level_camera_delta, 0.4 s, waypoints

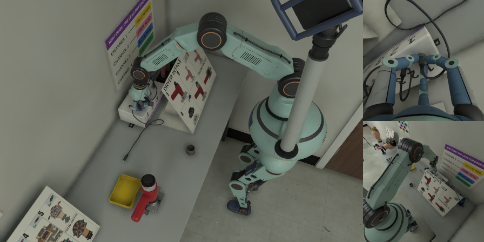R -199 1171 937, -13 99 0, -98 -13 -13, 15, tips 0 -19 145, 12 7 144, -12 8 145. Base. Camera 1276, 0 81 59, 100 0 0

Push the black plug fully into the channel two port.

R503483501500500500519t500494502i510506503m490505502
